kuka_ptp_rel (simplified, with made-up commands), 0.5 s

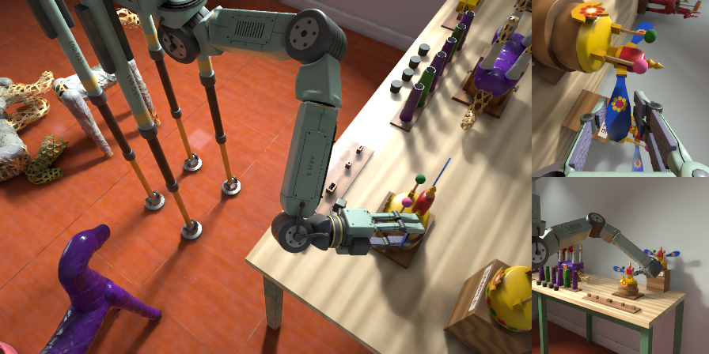R joints -7 112 129 93 132 98 125, 884 -95 170, 74 64 -22, 0 33 94, 42. Torso joints 618. Base. Camera 854 -517 882, -34 43 -84, 81 59 -2

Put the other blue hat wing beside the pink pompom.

PTP_REL {A1 0.29, A2 -0.57, A3 0.36, A4 -0.32, A5 0.24, A6 -0.01, A7 -0.36}
